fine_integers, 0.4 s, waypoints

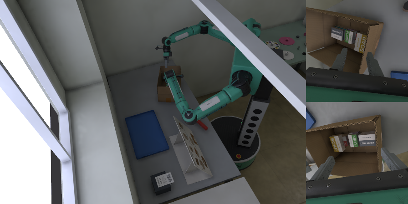R 707 -116 258, -7 33 -94, 17 -93 -34, 110. L 608 103 246, 9 -46 -88, -16 87 -47, 46. Base. Camera 211 1464 1635, 26 -61 -75, -95 -30 -8
70670,-11576,25836,-27897,-2539,508,10960,60768,10285,24622,-2731,29874,-7472,4581,0,0,0

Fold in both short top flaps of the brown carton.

70670,-11576,24236,-27842,-2633,512,10960,60768,10285,22622,-2744,29889,-7463,4581,-8,-6,3
